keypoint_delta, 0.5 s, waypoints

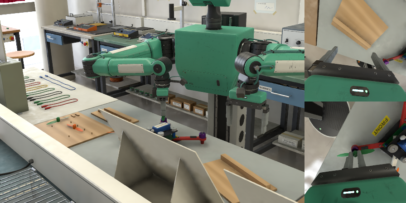R 27 606 1570, 1 100 0, -7 0 -100, 15. L 294 509 1171, 0 100 0, -79 0 61, 110. Base. Camera 680, -1 33 94, 100 4 0

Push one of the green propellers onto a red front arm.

R501512500498499486500499516 L500500500
